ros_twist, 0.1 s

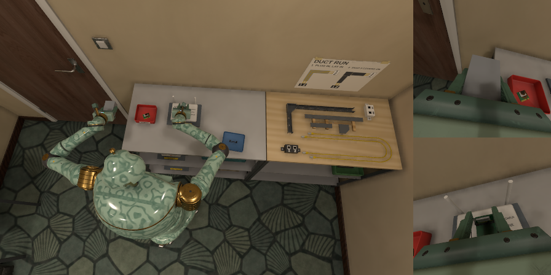R 648 -64 85, 82 9 -56, 11 -99 0, 43. L 527 367 133, 81 10 -58, 12 -99 0, 59. Base. Camera -16 -333 1457, 33 6 -94, 18 -98 0

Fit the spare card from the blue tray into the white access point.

right_twist: {linear: {x: -0.002, y: -0.008, z: -0.027}, angular: {x: 0.00, y: 0.00, z: 0.00}}
right_gripper: {position: 0.033}
left_twist: {linear: {x: 0.000, y: 0.000, z: 0.000}, angular: {x: 0.00, y: 0.00, z: 0.00}}
left_gripper: {position: 0.049}
cmd_vel: {linear: {x: 0.000, y: 0.000}, angular: {z: 0.00}}
